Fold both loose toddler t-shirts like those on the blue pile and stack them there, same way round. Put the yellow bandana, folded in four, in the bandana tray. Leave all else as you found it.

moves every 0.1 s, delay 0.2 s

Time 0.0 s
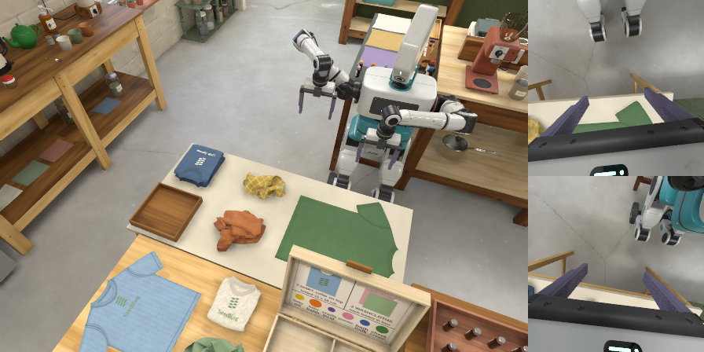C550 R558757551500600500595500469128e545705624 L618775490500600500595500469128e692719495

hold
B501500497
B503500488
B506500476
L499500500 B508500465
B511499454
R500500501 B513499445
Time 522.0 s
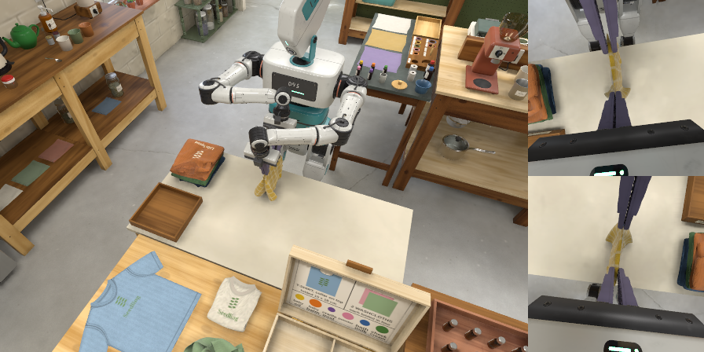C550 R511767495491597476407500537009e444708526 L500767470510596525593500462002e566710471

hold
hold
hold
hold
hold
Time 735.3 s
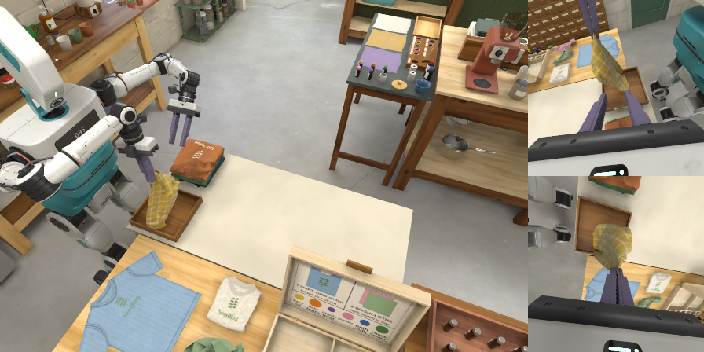C550 R398737434512598482595484473002e346682387 L409744486478568431409510540042e382717592

R494486505501490500500 L499498500495503504500
R495490504501488501500 L499498499496502504500
R496493503500486501500 L498499498496502504497
R497494503499485501500 L499499498496502503500
R497494504499484501500 L499499498496502503500
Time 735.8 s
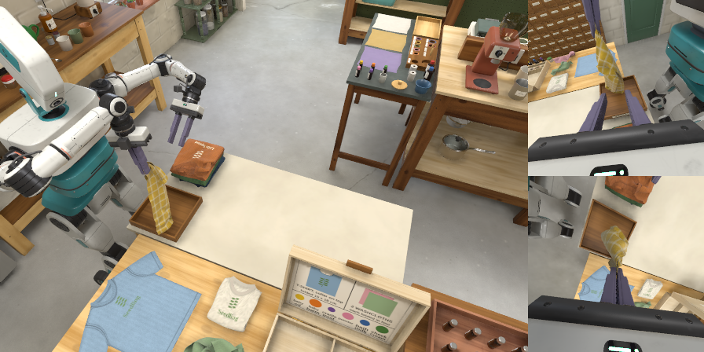C550 R394728437514598486599485491002e342676386 L408743486468559426410507544042e382718592

R497494504500484501500 L499499497496502503500
R497494503500484501500 L499499496497502503500
R497494503499484501500 L499498496497502503500
R497494504499485501500 L499498496496501503500e502500498
R497494504499485501500e494494499 L499499496496501503500e502499498
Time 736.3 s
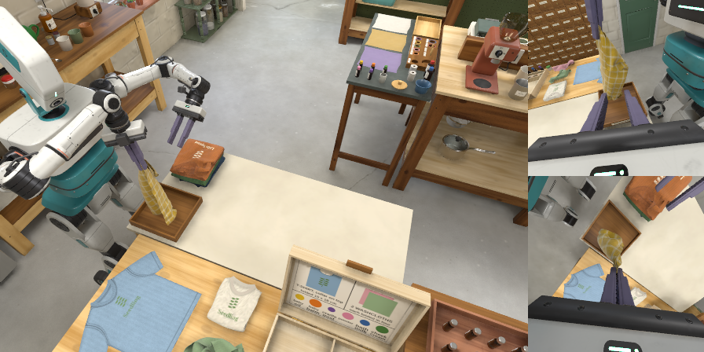C550 R393725439516598490597487522002e342676385 L408742484462551423412505547039e383720591

R497495503499484501500e491490499 L499499496496502503500
R497495503500484500500e494494498 L499499496496502503500
R497496503500485501500 L499499495497502503500
R498497503500485501500 L498499495497502503500
R499497502499484501500 L498498495496502503500
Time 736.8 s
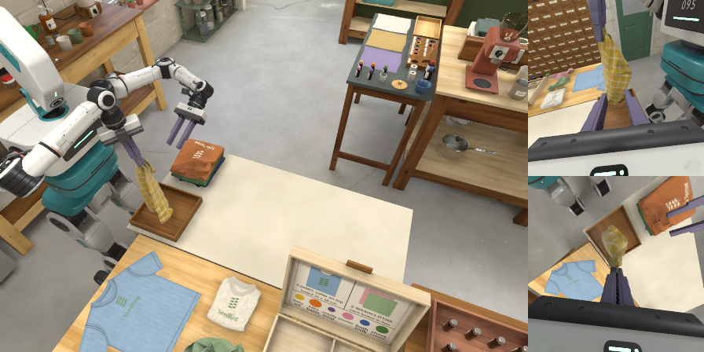C550 R391722441518598493586488549002e339674385 L407741482457543421413504549039e385721590

R499498502499484501500 L499498495496502503500
R499499502499485501500 L498499495497502503500
R499499501499485500500 L498499495497501503500
R499499501499484500500 L498499496497501502500
R500500500499484500500 L498499496497502502500
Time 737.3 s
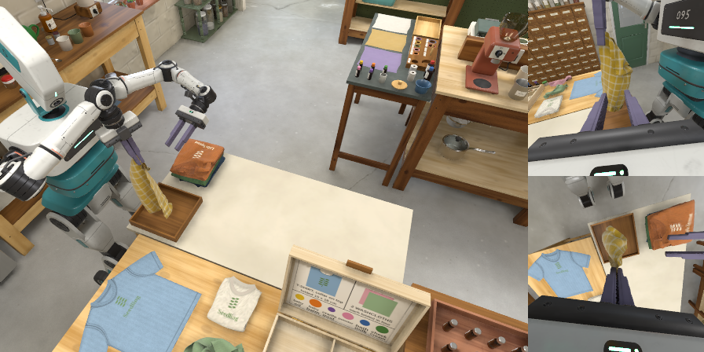C550 R390721442517598497568490573002e340676383 L406741479451536420415502553039e387723587

R501500500498485500500 L498500496497502502500
R501500500498485499500 L498500496497501503500
R500500501498485499500 L498499496497501503500
R500500500498485500500 L497499495497501502500
R500500500498484500500 L497500495497502502500
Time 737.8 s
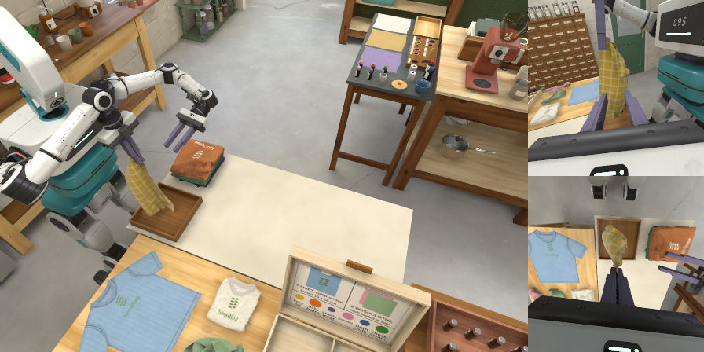C550 R390721442519598499546492588002e341678382 L405740477448529420416501555039e388725586

R500500500498484499500 L497501495497502502500
R500500500498485499500e499501498 L497501495497501502500
R500500500498485500500 L497500495497501503500
R500500501498484500500 L497500495498502503500
R500500500498484499500 L497501494498502502500
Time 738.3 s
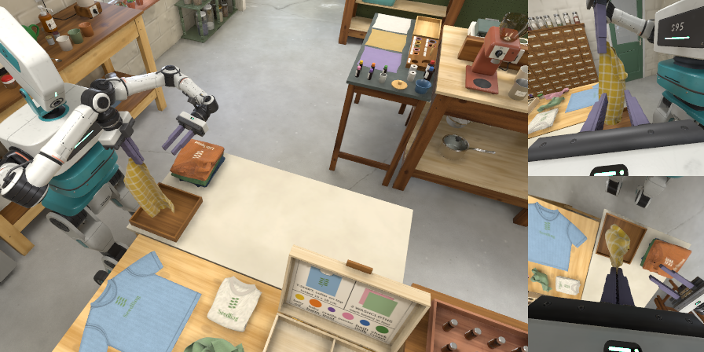C550 R390721442520598501516496599002e341680381 L404740474445522420418501557039e390727584

R500500500498485499500 L496501494497501502500
R500500500498485500500e497497498 L496501494497501502500
R500500500498485500500e494493498 L496501494497501502500
R500499500498485499500 L496501493497501503500
R500500500499484499500 L496501493497502503500
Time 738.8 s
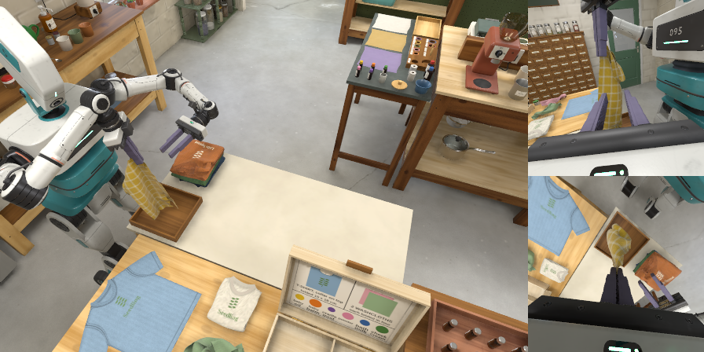C550 R390721442520598503486500599002e341681380 L402741471441515420420500559039e391730581

R500500500499484500500 L497501493497502502500
R500500500498484500500 L496501493498501502500
R500500500498485500500 L496501494498501502500
R500500500498485499500 L496502494497501502500
R500500499498484499500e499501498 L496502493497501503500
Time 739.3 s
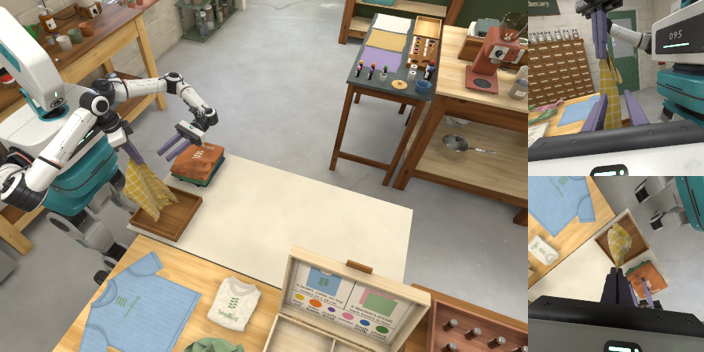C550 R390721442519598506457503590002e340682378 L399741467439508421421500562039e392733578

R500500499498484500500 L495501492497502503500
R500500500498485500500 L495501493497502502500
R500500500498488499500 L497501495498501502500
R499500500499492499500 L498501496
R499500500500496500500 L498500498499500500500
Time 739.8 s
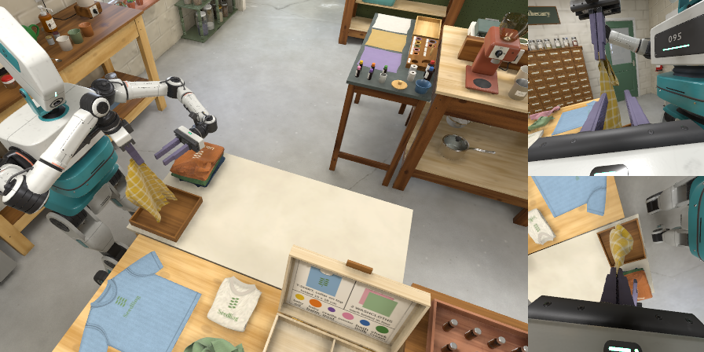C550 R390721442518598508433506574002e341683378 L397742464436501423423500564039e394737574

L499500499
hold
hold
hold
hold
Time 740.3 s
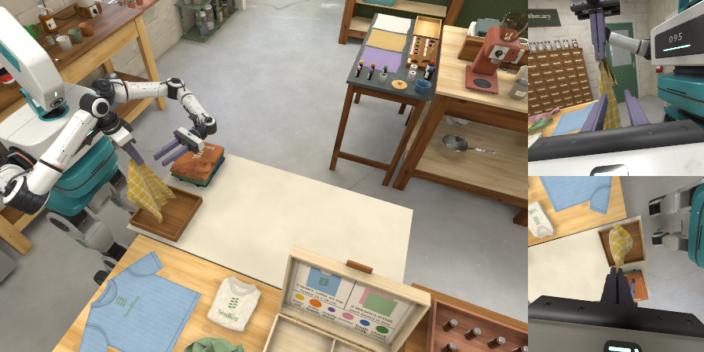C550 R390721442518598509429507570002e341684378 L397742463436500423423500564039e394737574

hold
hold
hold
hold
hold
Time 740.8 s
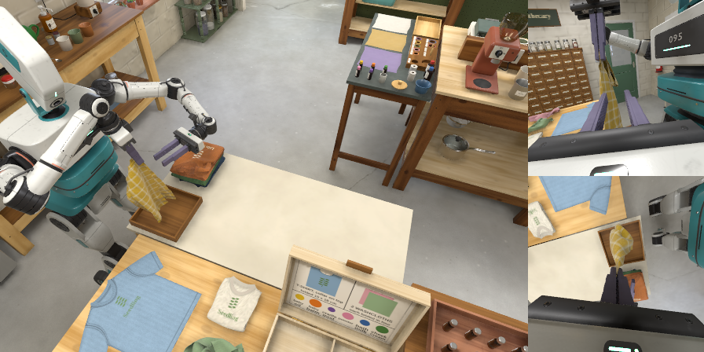C550 R390721442518598509429507570002e341684378 L397742463436500423423500564039e394737574

hold
hold
hold
hold
R500500500498499499500 L499500499
R501500499497499497500 L498500497
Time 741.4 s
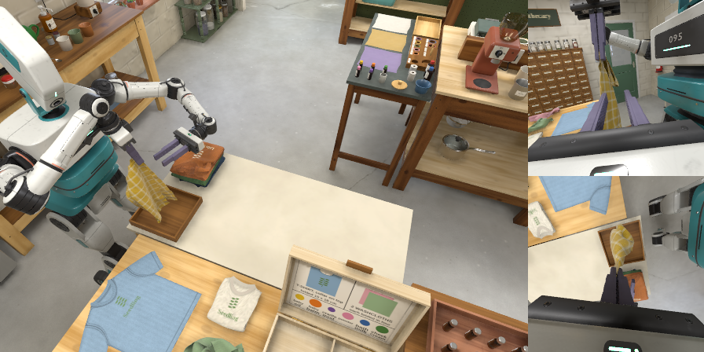C550 R390721442518598509429507570002e341684378 L397742463436500423423500564039e394737574

R501500499496500495500 L496500495
R501500499495500494500 L494499494
R501500499495500494500 L494499494
R501500500495500494500 L495499494
R502500499495500493500 L494499493
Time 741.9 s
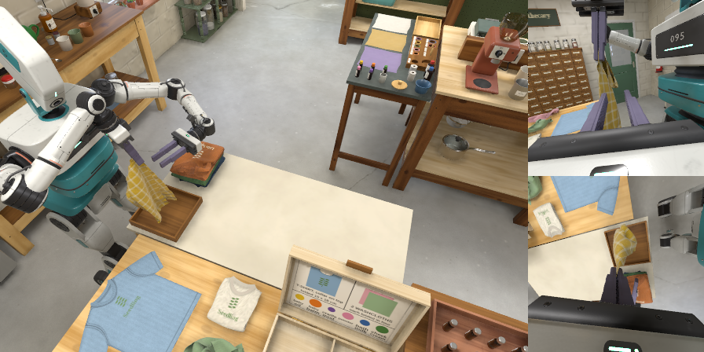C550 R391721441525597502430517569002e340682378 L395742461436500423423500564039e394738573

R501500499494500493500 L494499493
R501500499494500494500 L495499493
R501500499495500494500 L495500494
R501500499495500494500 L495500494
R501499499495500494500 L494499494
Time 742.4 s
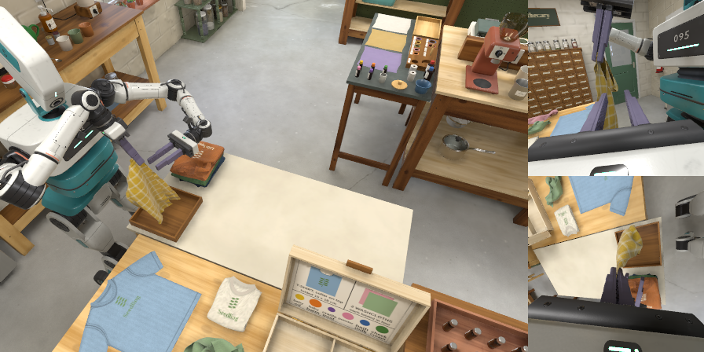C550 R391721441537593492433532567002e340680379 L392741457436500423423500564039e394738572

R501499499495500495500 L495499495
R500500499497500496500 L497500496
hold
hold
hold
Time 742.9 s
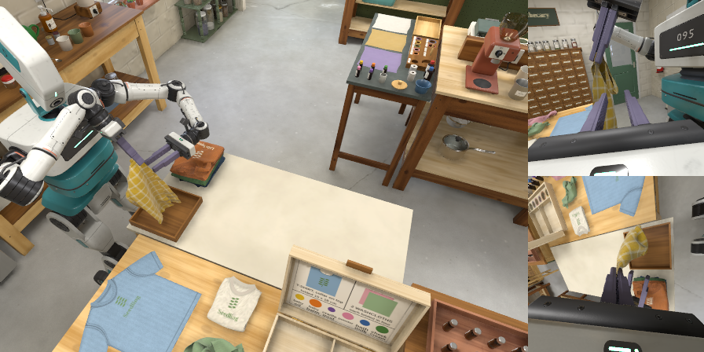C550 R392721441545588486436543564002e339677380 L390741454436500423423500564039e395739571

hold
hold
hold
R500500500499500500500
hold
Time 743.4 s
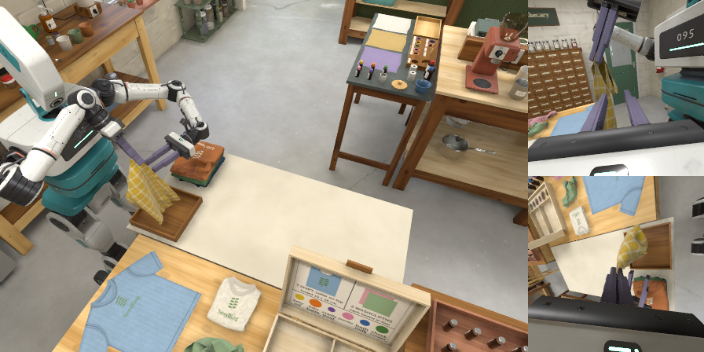C550 R392721441546588486436543564002e339677380 L389741454436500423423500564039e395739571

hold
hold
hold
hold
hold
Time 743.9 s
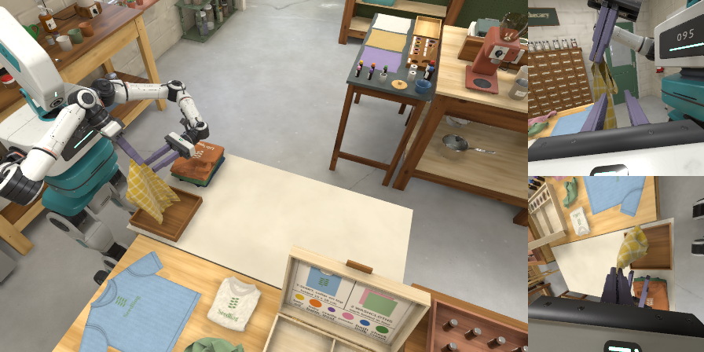C550 R392721441546588485436544564002e339677380 L389741454436500423423500564039e395739571

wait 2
L498499497e502497498
L496499493e503497496
L494499489
L494498487
L493498486
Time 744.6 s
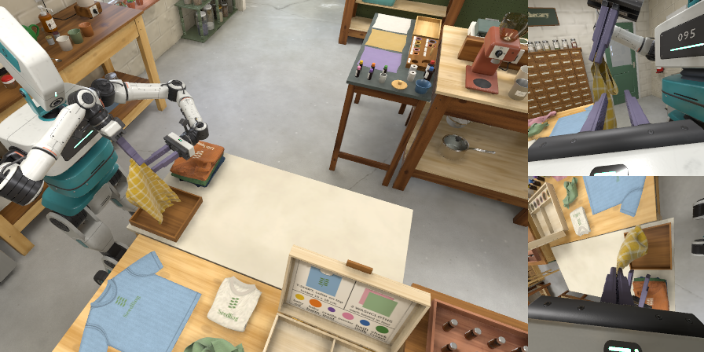C550 R392721441546588485436544564002e339677380 L389741453436500423423500564039e395738570

L493499486
L492499486
L493498487
L494498489
L496499492
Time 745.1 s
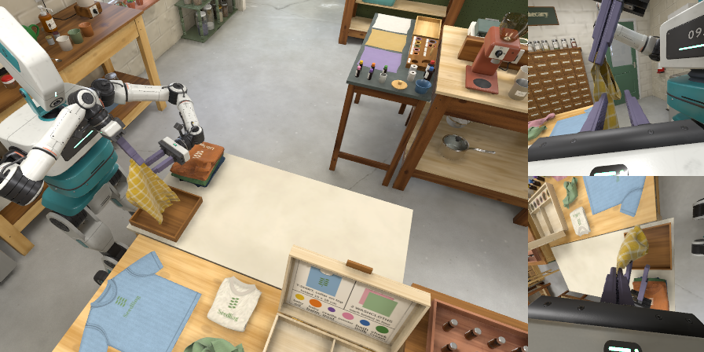C550 R392721441546588485436544564002e339677380 L385740445436500423423500564039e397739566

L498500496
L499500499
hold
hold
hold
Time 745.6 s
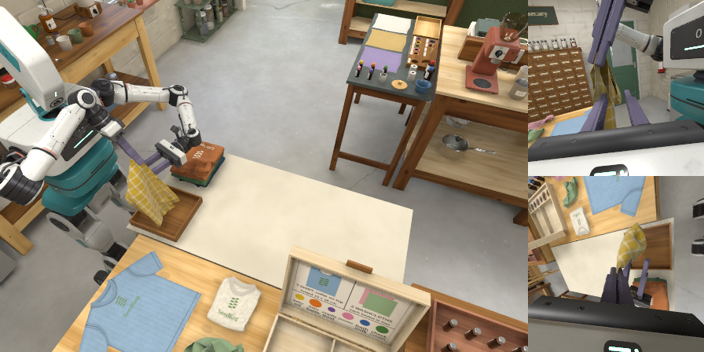C550 R392721441546588485436544564002e339677380 L383740442436500423423500564039e398740563

hold
hold
hold
hold
hold
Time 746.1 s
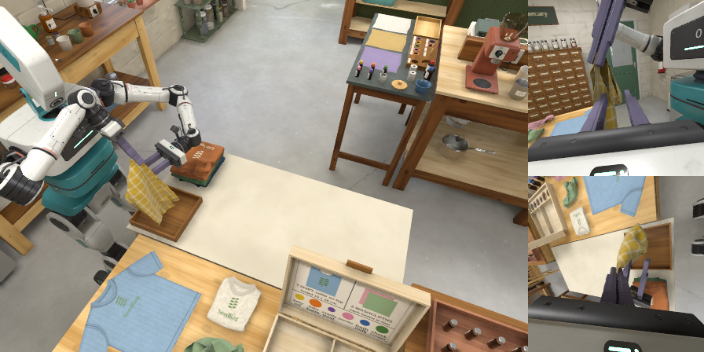C550 R392721441546588485436544564002e339677380 L383740442436500423423500564039e398740563

L499500499
L498499497
L496498495
L495498494
L494498494
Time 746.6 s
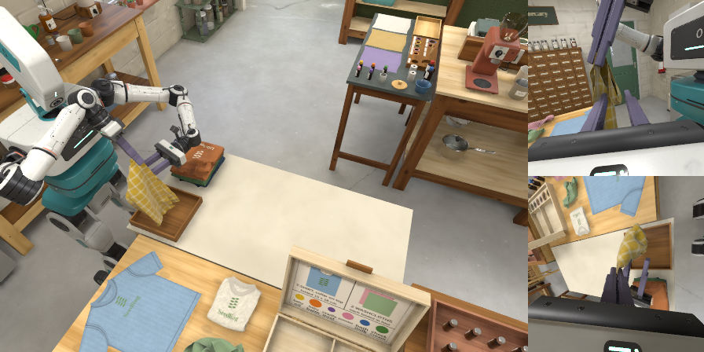C550 R392721441546588485436544564002e339677380 L382739441436500423423500564039e398740563

L495498494
L496498495
L497498496
L498499498
hold
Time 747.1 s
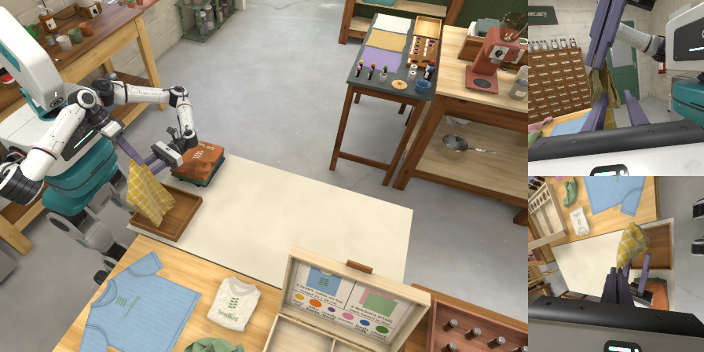C550 R392721441546588485436544564002e339677380 L380738438436500423423500564039e399740561

hold
hold
hold
hold
hold
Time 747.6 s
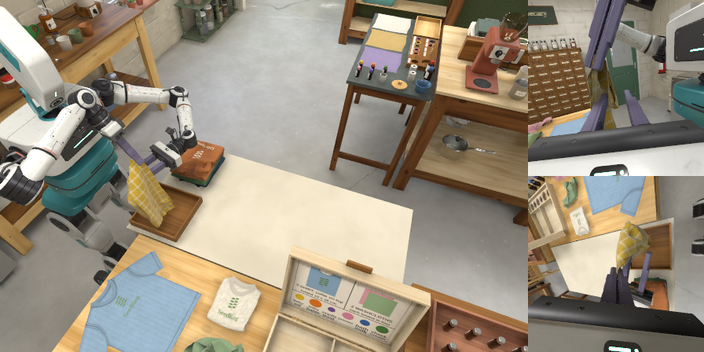C550 R392721441546588485436544564002e339677380 L379738437436500423423500564039e399740561

hold
hold
hold
hold
hold
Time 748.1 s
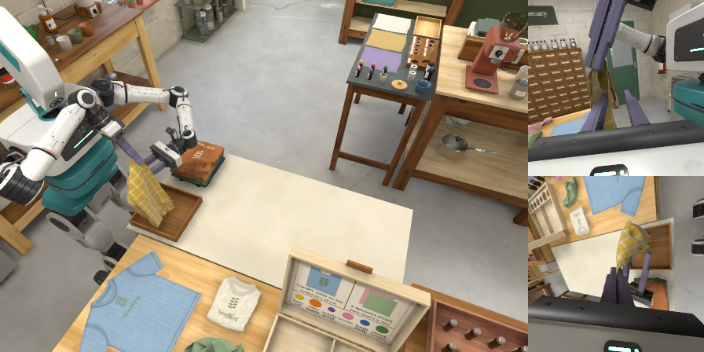C550 R392721441546588485436544564002e339677380 L379738437436500423423500564039e399740561

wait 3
L499500499
L498500497
L496501496
L496501495
L496501495
L496501495
L496500496
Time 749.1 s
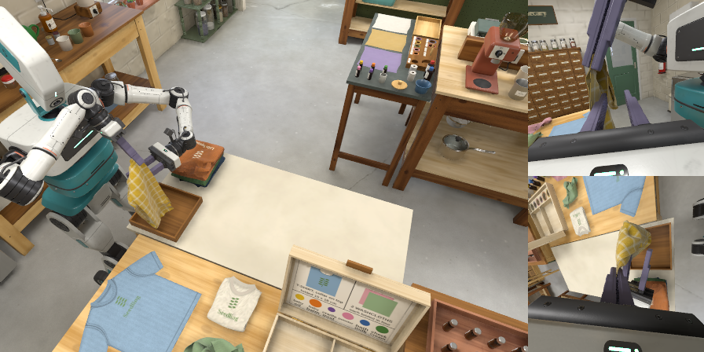C550 R392721441546588485436544564002e339677380 L378738436436500423423500564039e399740560

L497500497
hold
hold
hold
hold
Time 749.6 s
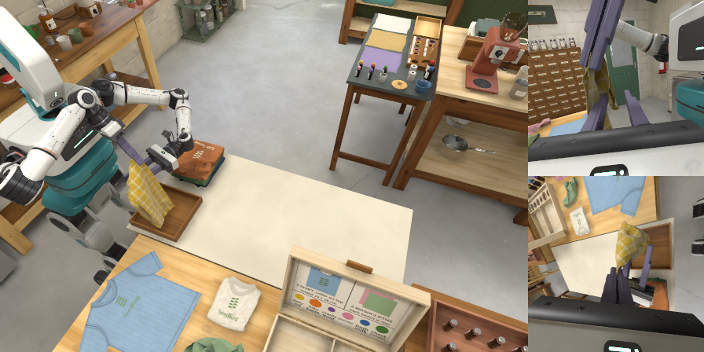C550 R392721441546588485436544564002e339677380 L376739434436500423423500564039e400741558

hold
hold
hold
hold
hold
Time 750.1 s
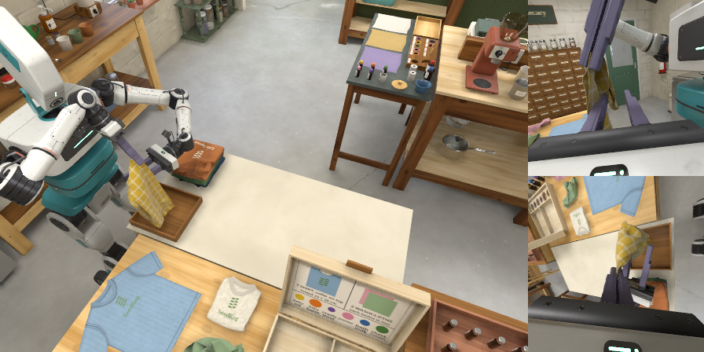C550 R392721441546588485436544564002e339677380 L377739434436500423423500564039e400741558

L499500500
L498500501
L496500502
L495500502
L495500502
L496500503e500497503
L496500503e501495503
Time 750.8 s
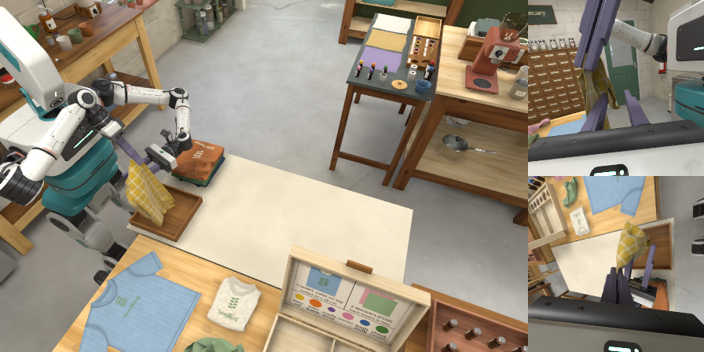C550 R392721441546588485436544564002e339677380 L375739435436500423423500564039e399741559

Le500498502
L499500500
hold
hold
hold
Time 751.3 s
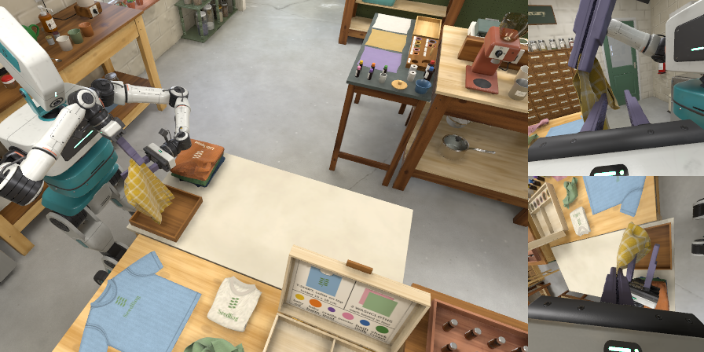C550 R392721441546588485436544564002e339677380 L373738436436500423423500564039e399740560

hold
hold
hold
L500500500500498500500
L499500499500496500500
L499500499500493500500
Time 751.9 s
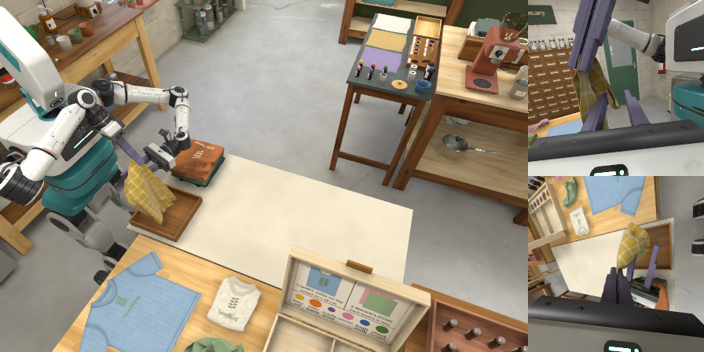C550 R392721441546588485436544564002e339677380 L373739436436500423423500564039e399740560

L499500498500491500500
L500500498500490500500
L500500498500490500500
L500500498500490500500
L499500498500491501500
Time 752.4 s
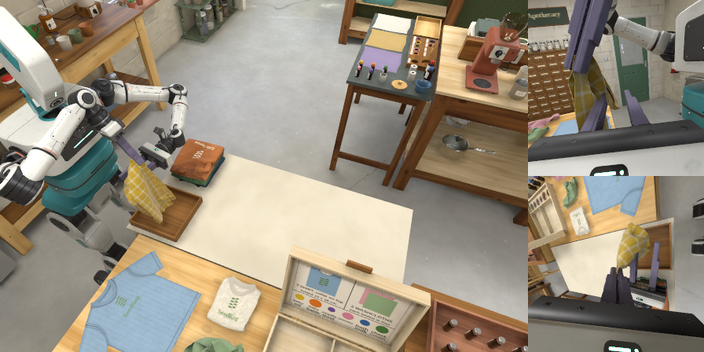C550 R392721441546588485436544564002e339677380 L373738435447500415415500553039e397740566

L499500498500491501500
L500500498500490500500
L500500498500490500500
L500500498500490500500
L501500498500490500500
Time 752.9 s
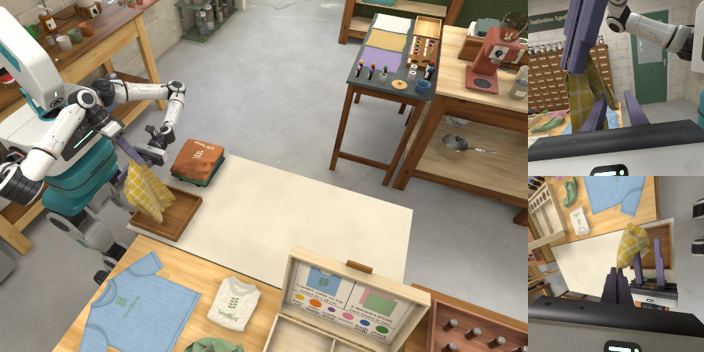C550 R392721441546588485436544564002e339677380 L373738433464500407407500536039e394740571

L501500498500491500500
L500500498500493500500
L500500499500495500500
L500500500500497500500
hold
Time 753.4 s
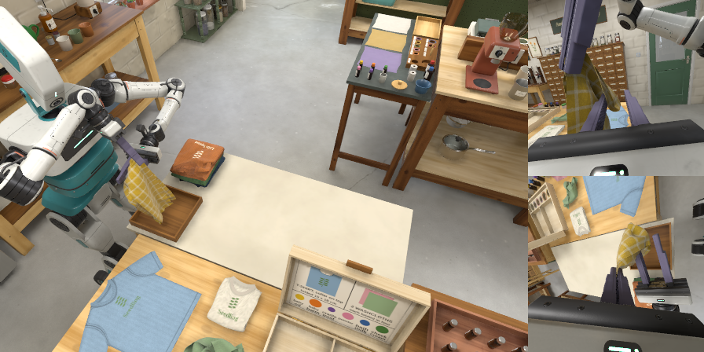C550 R392721441546588485436544564002e339677380 L373738432480500402402500520039e394738573

hold
hold
hold
L501500499500500500494
hold
L501500499
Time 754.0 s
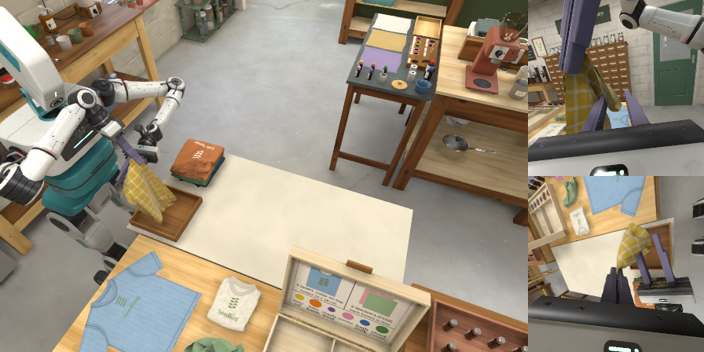C550 R392721441546588485436544564002e339677380 L373738432483500401401500517039e394737573

L502500500500500500494
L503500500500500500494
L503501500500500500494
L502500499500500500494
L502500499500500500494
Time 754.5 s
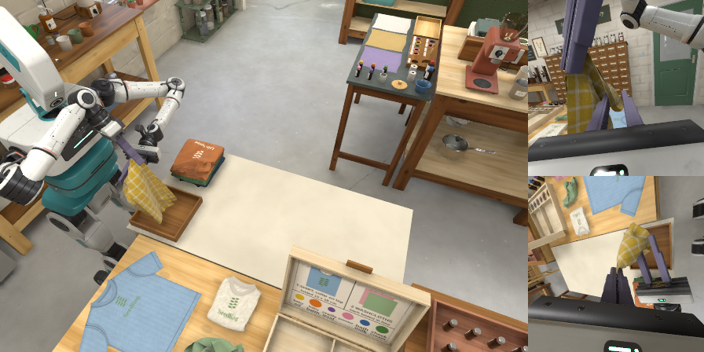C550 R392721441546588485436544564002e339677380 L374738432483500401401500517027e394737573

L502500500500500500494
L502500500500500500494
L502500500500500500495
L501500500500500500496
hold
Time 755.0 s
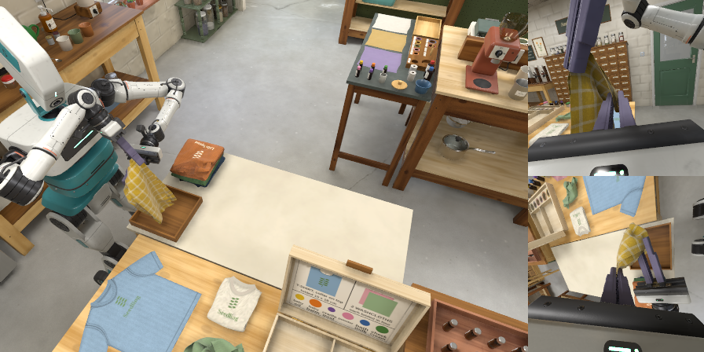C550 R392721441546588485436544564002e339677380 L375739432483500401401500517012e394737573

L500500500500500500497
hold
hold
hold
hold
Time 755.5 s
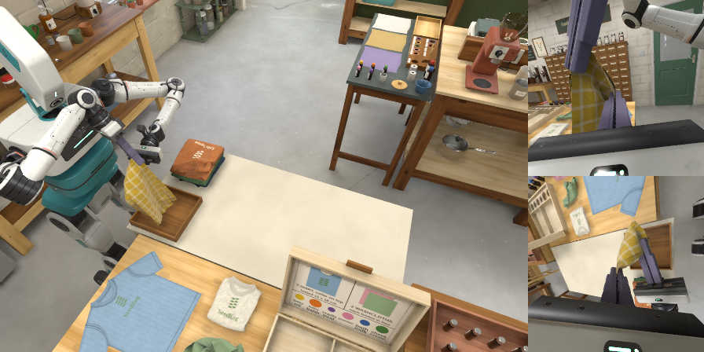C550 R392721441546588485436544564002e339677380 L376739432483500401401500517002e394737573

L500500500500500500504
hold
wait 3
R500499500502503500500 L499500501500501500500
R499499499504506500500 L499499503
R498498498506509500500 L498498505501502500500
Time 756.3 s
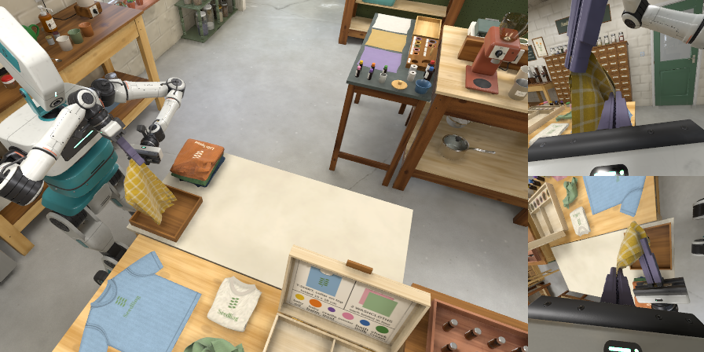C550 R392721441546588485436544564002e339677380 L376739432483500401401500517002e394737573

R497497498507512501500 L497498507501503500500
R497497498508513501500 L497498508501504499500
R497498499508513500500 L497498508501504499500
R497498498508513500500 L497498508501504500500
R497498498508513501500e494498496 L497498508501503500500
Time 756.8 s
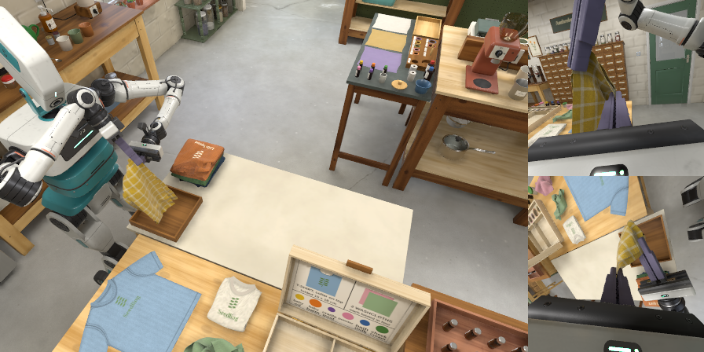C550 R391719440542590487449535579002e338677379 L374738435479501402402500521002e393736576

R497498499509513501500 L498498508500503500500
R496498499509513500500 L498497508500504500500
R496498499508513500500 L498498508501504500500
R497499499508513501500 L497498508501503500500
R497499499508513501500 L498498508502502499500
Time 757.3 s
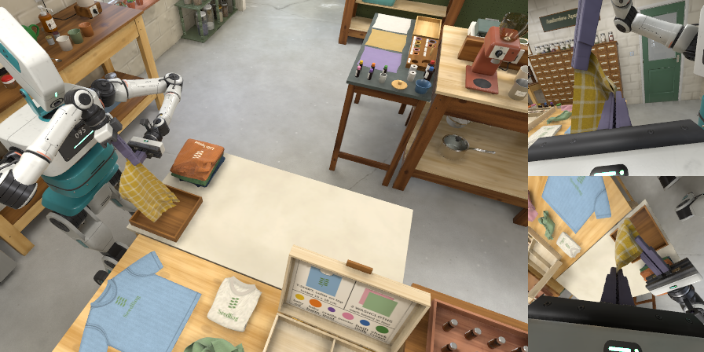C550 R389718439539592491468522592002e336677377 L373737439473502404404500527002e391735579

R496499498507513502500 L498498508503502499500
R495499498507513502500 L498499509503502499500
R496498499507513502500 L498499509503502499500
R496498499507514502500 L498499509503502499500
R496498499507514502500 L498499509503502499500
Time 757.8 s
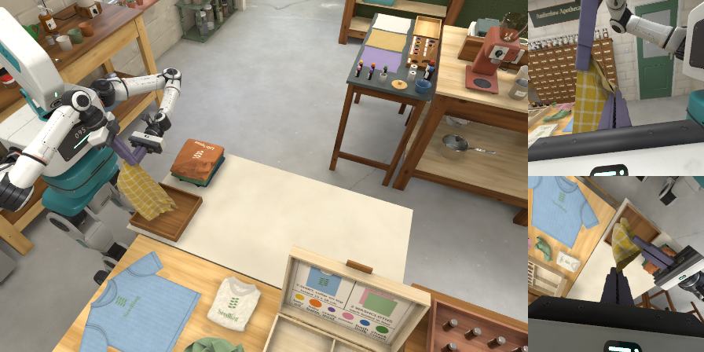C550 R387718438535594496495506600002e334677375 L372736444468507405405500532002e390730583

R496498499507513502500 L498499509503502499500
R496498498507513502500 L498499509503502499500
R496498498507514502500 L498500510503502498500
R496498499507514502500 L498500510503502498500
R495498499507513502500 L498500510503502499500
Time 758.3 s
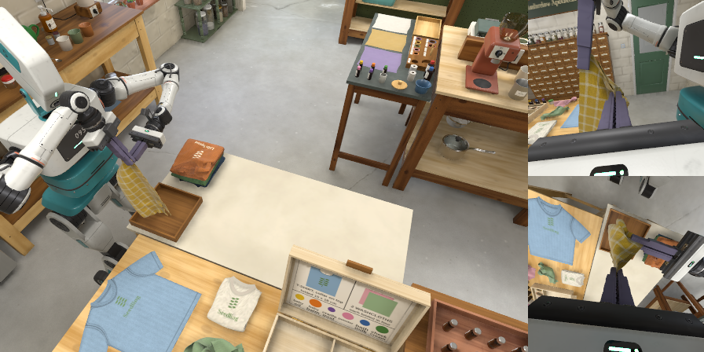C550 R384717438531595500518494598002e333677374 L371735448466512407406500534002e388725586

R495497499506513502500e493497496 L498500510504502499500
R496497499506514502500e494496497 L498500510505501498500e495486506
R496497499506514503500e496497498 L499499510506501497500
R495498499506514503500 L499499510507501497500
R495497499506514503500 L500500510507501498500
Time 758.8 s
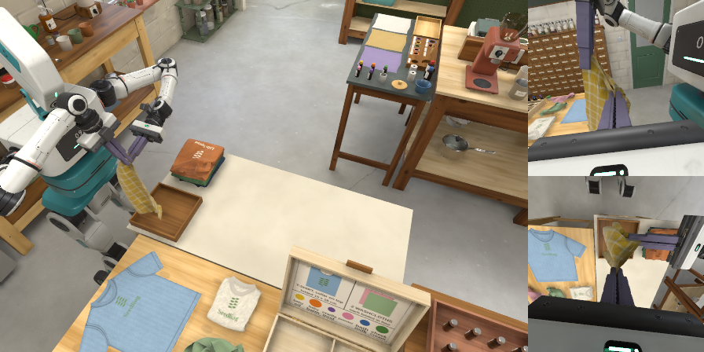C550 R382717439528596505545482587002e330677372 L371733453464520409407500537002e386720589

R495497499505513503500 L500499511507500498500
R495497499505513503500 L500498511507500497500
R494498499505514503500 L499498511507501497500
R494498499506514503500 L499499510507501497500
R494498499506514503500 L500499510507501497500
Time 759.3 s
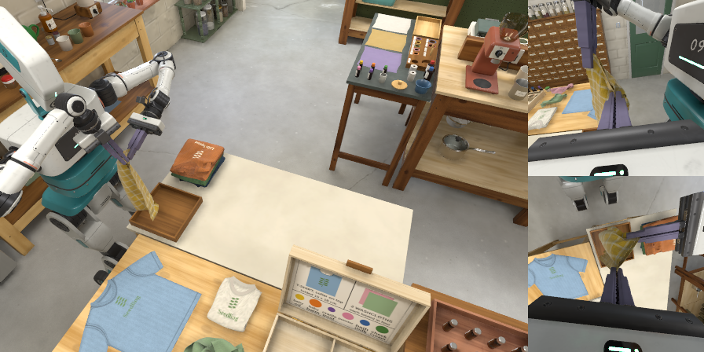C550 R379717440524597509567477570002e329676371 L371732458466533412407500536002e384714591

R494498499505514503500 L500498510507501497500
R494498499505514503500 L500497510507500497500
R495497499505514504500 L501497510508500497500
R494498500505514504500 L501498510510500496500
R493499500505514504500e492496497 L502497510511500496500
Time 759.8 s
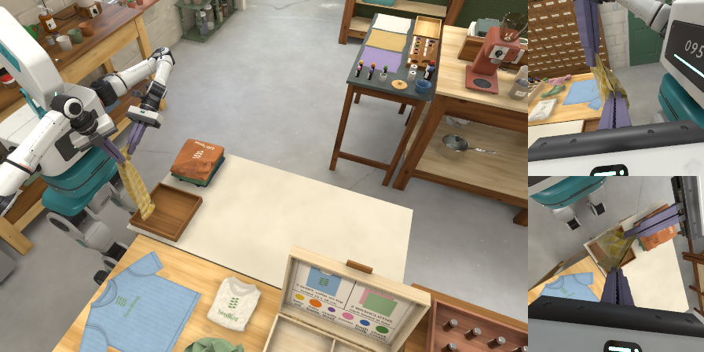C550 R375717441521597514584475547002e327676369 L371730462467545417407500537002e383709591

R493499500504514504500 L502496510512501495500
R493499501504514504500 L501496510512501495500
R493500501505514504500 L502496510512500495500
R493501501505514504500 L502495509512500496500
R493501501504514504500 L501495508512501496500
